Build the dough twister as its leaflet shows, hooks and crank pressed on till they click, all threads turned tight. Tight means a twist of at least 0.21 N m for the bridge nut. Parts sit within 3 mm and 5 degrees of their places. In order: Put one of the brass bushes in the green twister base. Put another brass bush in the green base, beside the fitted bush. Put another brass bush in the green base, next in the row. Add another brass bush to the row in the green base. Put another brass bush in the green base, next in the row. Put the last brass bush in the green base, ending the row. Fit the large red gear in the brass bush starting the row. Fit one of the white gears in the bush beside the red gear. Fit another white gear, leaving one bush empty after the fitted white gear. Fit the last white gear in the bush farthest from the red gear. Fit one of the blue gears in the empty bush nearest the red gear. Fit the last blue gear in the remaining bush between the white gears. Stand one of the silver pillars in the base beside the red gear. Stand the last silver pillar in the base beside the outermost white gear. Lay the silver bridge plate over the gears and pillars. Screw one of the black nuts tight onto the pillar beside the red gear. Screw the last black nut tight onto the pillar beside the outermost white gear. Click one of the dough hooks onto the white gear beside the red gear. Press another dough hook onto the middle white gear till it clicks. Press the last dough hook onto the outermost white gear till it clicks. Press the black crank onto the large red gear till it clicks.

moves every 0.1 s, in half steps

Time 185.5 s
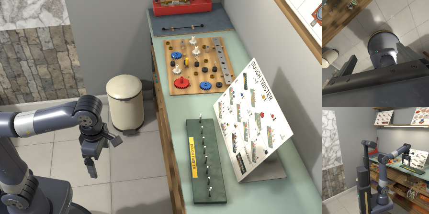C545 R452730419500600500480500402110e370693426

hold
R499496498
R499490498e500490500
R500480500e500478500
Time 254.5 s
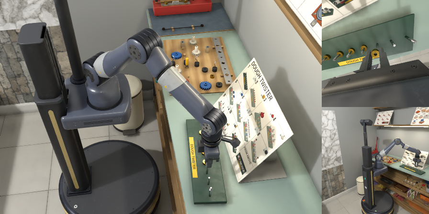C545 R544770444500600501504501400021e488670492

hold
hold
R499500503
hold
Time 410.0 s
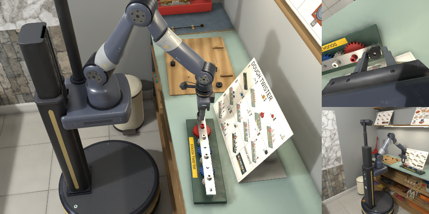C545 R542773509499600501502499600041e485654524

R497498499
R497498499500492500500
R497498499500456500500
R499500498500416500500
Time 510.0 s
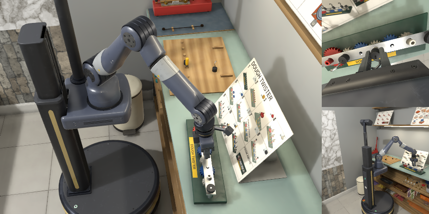C545 R543770455514599500504500400024e483662499

R496506500500500477500
R498504501
hold
R502504503
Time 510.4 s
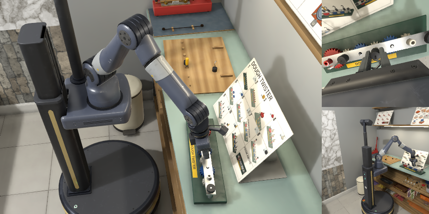C545 R543770455522598500504499400024e480660499

R504502502
R504502502
R504502502500500507500
R501500502499500519500
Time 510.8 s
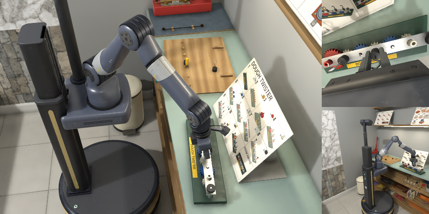C545 R544771455519598500504499400024e481660499

R501500502501500525500
R500502500500502528500
R500502500500500521500
R500500500501500509500
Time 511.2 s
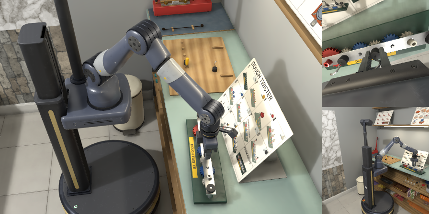C545 R544771455500600500504500400024e487665498

R498500501
R498500501
hold
hold
R498504501
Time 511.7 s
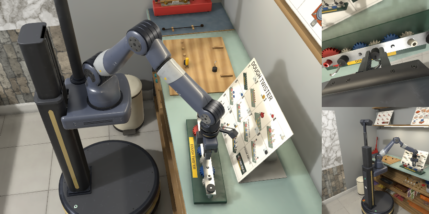C545 R544772455500600500504500400024e487665498

R498510501
R498514501
R498512501
R498516501
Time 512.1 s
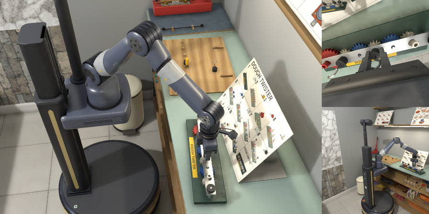C545 R544773455501600500504500400024e488666498

R498520501
R498520501
hold
R499510503
R499504503
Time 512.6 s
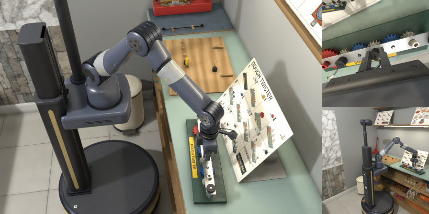C545 R544774455501600500504500400024e488666498

R499502503
hold
hold
R498502501500500500511
hold
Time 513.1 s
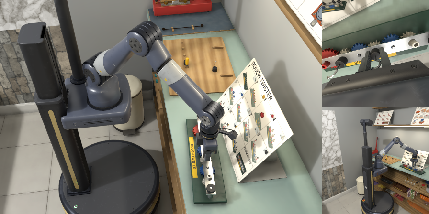C545 R543774455500600500504500400030e488666498

hold
hold
R498486501
R498464501
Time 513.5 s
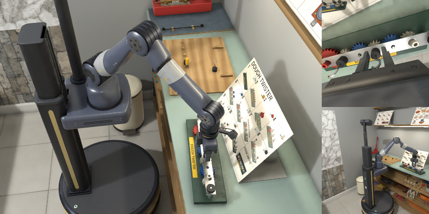C545 R543772455500600500504500400035e488666498

R498436501
R498410501
R502398511500502500503
R503402529500504500500
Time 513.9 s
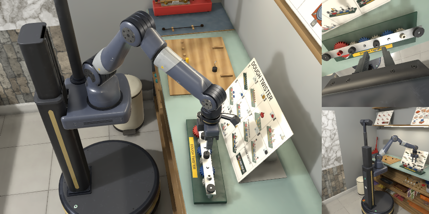C545 R544753456501600500503500400038e482659502

R508428553500508500500
R512466581501512502500
R516498599501514502500
R515512607500516500500
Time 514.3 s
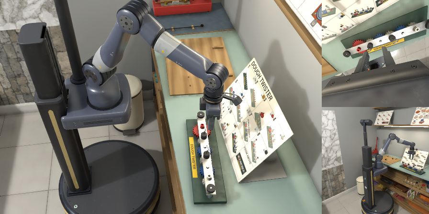C545 R547747475500600499494499400038e479653512

R514516605500516500500
R516518604500516500500
R516518604502516499500
R516516604502516499500
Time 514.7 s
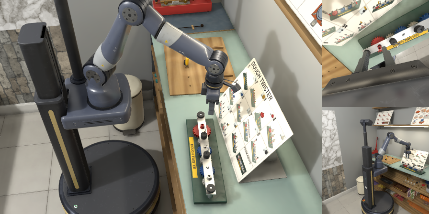C545 R551751497500600499482499402038e480651521

R516516604502516499500
R514518605500516500500
R516518604500516500500
R516518604502516499500
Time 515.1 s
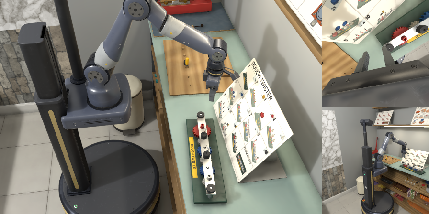C545 R554754517500600499471499404038e482651530

R516516604502516499500
R516516604502516499500
R516518604502516499500
R516518604502516499500
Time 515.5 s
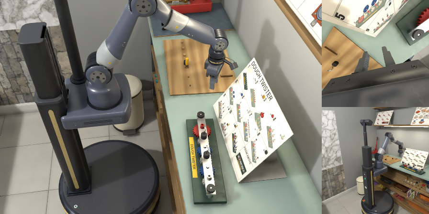C545 R558759543500600499458499409038e486653539

R516516604500516500500
R516516604500514500500
R516516604502514499500
R516516604502516499500
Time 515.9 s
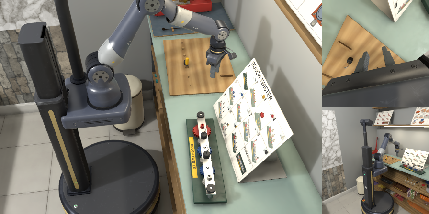C545 R562763566500600499448499415038e491657549

R515516602502516499500
R516518604502516499500
R515516602502516499500
R514516600502516499500
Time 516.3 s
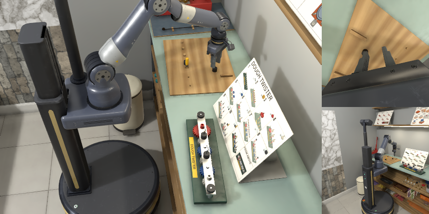C545 R566767589500600499438499422038e496664561

R512514585502514499500
R509510564501510502500
R506504538
R502500515502502499500
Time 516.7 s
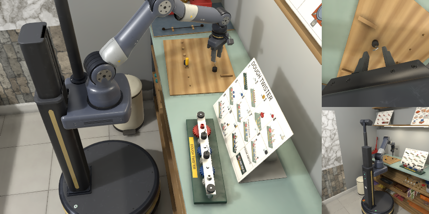C545 R568769601499600499433499426038e499671568

hold
hold
hold
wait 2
R497498495
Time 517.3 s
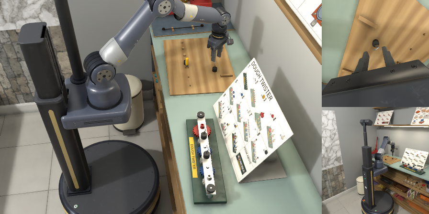C545 R568769601500600500433500426038e499671568

hold
hold
hold
R498512497
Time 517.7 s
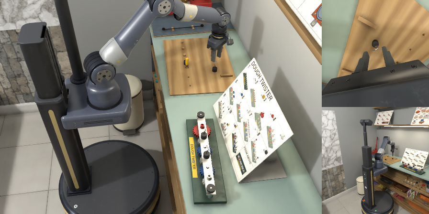C545 R567769601500600500433500426038e499671568

R498528497
R498542497
R499550498
R498554497
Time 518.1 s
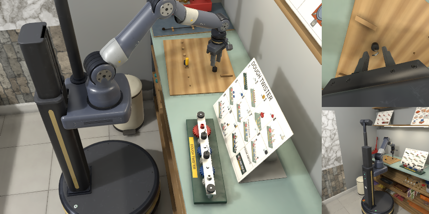C545 R567778601499600500433499426038e502674569

R499552498
R499540498
R499528498
R499514498
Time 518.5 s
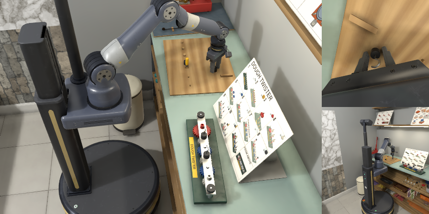C545 R567787601499600500433500426038e505679571

hold
hold
R497498499500500500462
hold
hold
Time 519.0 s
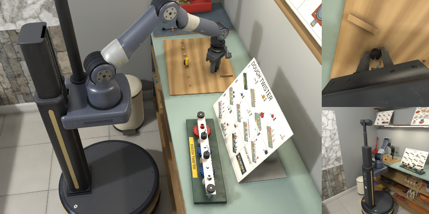C545 R567788601499600500433499426027e505679571

hold
hold
hold
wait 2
R499472494
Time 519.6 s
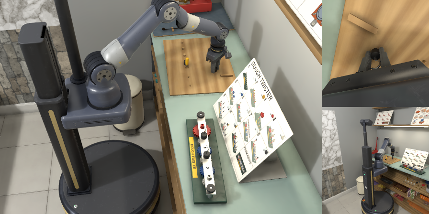C545 R567787601499600500433499426024e505679571

R496446486500498500500
R492430463500496500500
R490428439500492500500
R487438413500490500500
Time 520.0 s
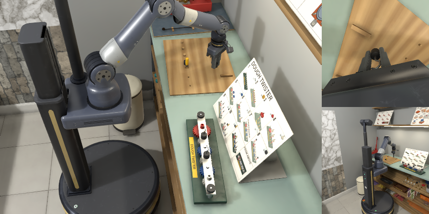C545 R566775593500600500435500424024e500670565

R485458398500488500500
R484474392500486500500
R484482392498486501500
R483484390498486501500
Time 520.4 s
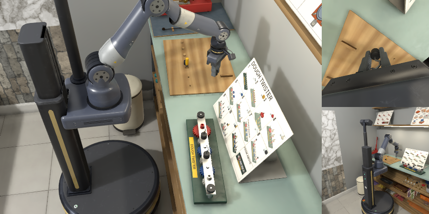C545 R563768571500600500443500418024e495661553

R483484390500486500500
R482484388500486500500
R484486389498486501500
R484486392498486501500
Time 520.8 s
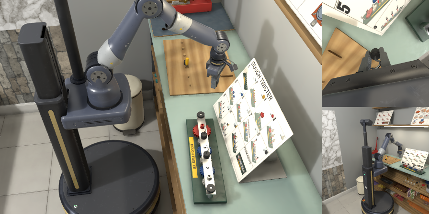C545 R560764544500600500453500412024e491656542

R483486390500486500500
R483484390500486500500
R483484390498486501500
R484484392498486501500
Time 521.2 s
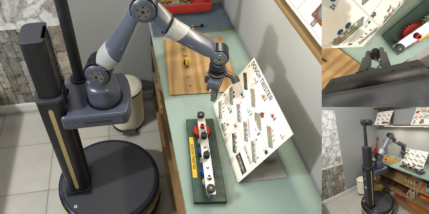C545 R556761520499600500463500407024e487654531

R484484389499486498500
R484486392499486498500
R484486392498486501500
R484486392498486501500
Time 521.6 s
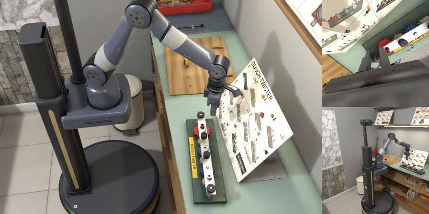C545 R553758496500600500474500404024e485654522

R484486392498486501500
R484484392498486501500
R484484392500486500500
R484484392500486500500
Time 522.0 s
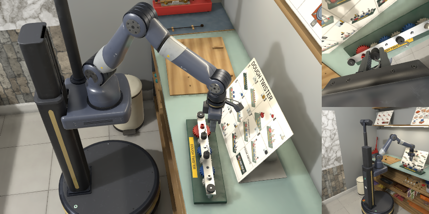C545 R550755472500600500484500401024e484657511

R484486392497486499500
R484486392497486499500
R484488392500486500500
R485498393500486500500
